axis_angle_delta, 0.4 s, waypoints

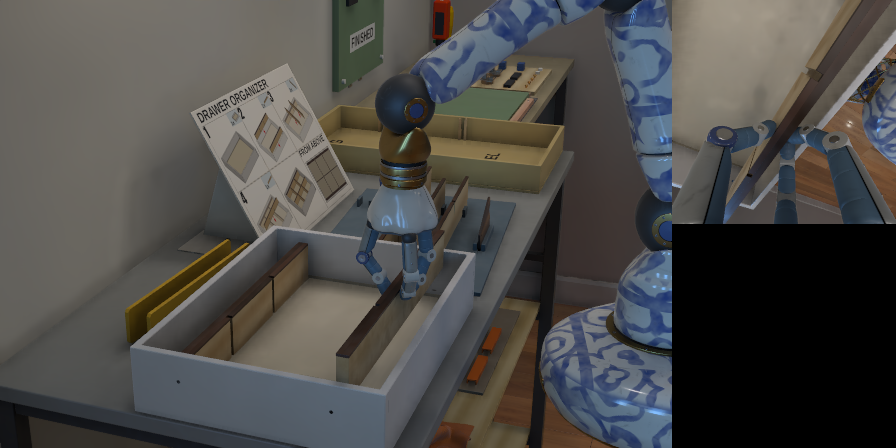R 427 110 120, 0 0 -100, -97 24 0, 8, tips 0 -18 145, 5 8 142, -5 8 142. Camera 368 1355 696, 11 -93 -36, -99 -12 0

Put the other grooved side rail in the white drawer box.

position: 0.0 0.0 -4.6; rotation: -0.18 -0.96 0.21 0.1; gripper: 2.7; thumb: 0.0 3.2 -2.1; index: -2.6 -2.0 -2.8; middle: 2.7 -2.1 -2.9
